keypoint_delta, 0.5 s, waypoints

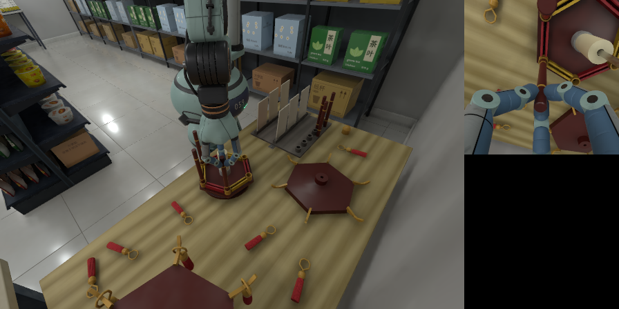R -55 394 387, -1 100 -3, 78 2 63, 6, tips 0 -12 145, 10 6 144, -9 5 145. Base. Camera 562, -5 69 72, 100 8 0

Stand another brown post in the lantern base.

R501503500487499491510500510t500523487i473485479m529483476
